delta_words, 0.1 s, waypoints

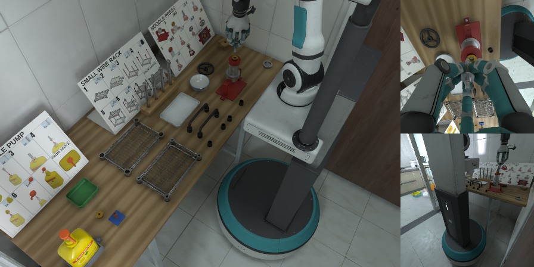R 172 1034 1247, 0 100 1, -14 1 -99, 18, tips 0 -16 147, 16 -5 147, 10 15 147, -10 14 146, -16 -5 147. Base. Camera 2093, 1 82 58, 100 -1 0

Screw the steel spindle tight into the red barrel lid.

R up 1 near 16 tipnear 1 ccw 6 close 14t500513493i481505489m489485489r512486490l519507488 B501500500
